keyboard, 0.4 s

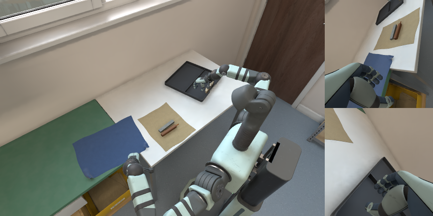R 260 1003 1051, -1 100 1, -81 -1 59, 32, tips 13 17 104, 18 61 106, 3 62 106, -11 62 103. L -139 965 443, -1 100 0, 13 0 -99, 40, tips 13 -13 105, 17 -66 105, 3 -66 106, -11 -66 102. Base. Camera 1875, -1 76 65, 100 1 0

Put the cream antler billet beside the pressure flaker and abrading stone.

R> d76 r8 w85 q2
